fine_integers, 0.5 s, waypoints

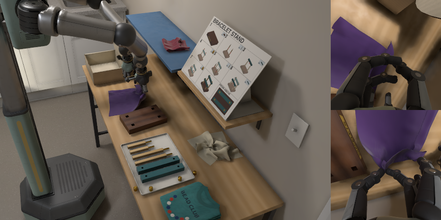R 566 -105 113, 14 23 -96, -3 97 23, 1, tips 0 -12 145, 23 77 145, 0 7 146, -23 77 145. L 547 53 115, 20 25 -95, 90 34 28, 26, tips 0 23 145, 23 18 115, 0 -21 147, -23 19 115. Base. Camera 81 -1495 1113, 33 72 -61, 92 -39 3
56585,-10468,11280,-182,29758,3446,62,0,-1178,14458,2303,7740,14518,0,654,14551,-2303,7733,14493,54683,5257,11531,17220,25421,5009,2578,0,2256,14524,2303,1849,11535,0,-2093,14688,-2303,1850,11530,0,0,0

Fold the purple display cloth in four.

56609,-10471,11285,-180,29797,3306,0,0,-474,14150,2303,7726,14522,0,-280,14174,-2303,7741,14486,49299,5352,12031,14374,27126,4276,2576,0,2245,14460,2303,1861,11537,0,-2105,14683,-2303,1863,11532,0,15,2
